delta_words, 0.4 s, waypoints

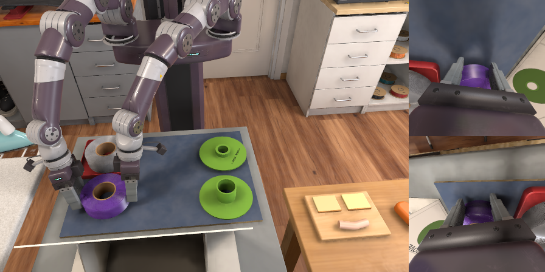R -380 718 531, 16 97 -19, -16 22 96, 58. L -227 719 555, -9 97 -22, 16 -21 -96, 58. Base. Camera 755, -1 67 74, 100 2 0

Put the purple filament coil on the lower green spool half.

R right 6 away 1 tipaway 0 close 1 L left 5 near 1 tipaway 0 B500500500
